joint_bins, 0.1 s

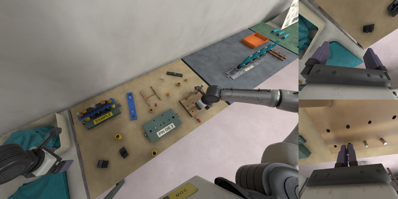R joints 81 86 -116 119 71 -60 32, 329 -458 60, 0 0 -100, 11 -99 0, 6. L joints 112 75 -123 135 86 -78 9, 349 333 212, 0 0 -100, -76 -65 0, 94. Torso joints 370. Base. Head -24 62. Camera 218 -26 700, 42 -19 -89, -41 -91 0

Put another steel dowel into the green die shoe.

129 125 132 137 127 121 140 0 128 128 128 128 128 128 128 255 128 128 128 128 128 128
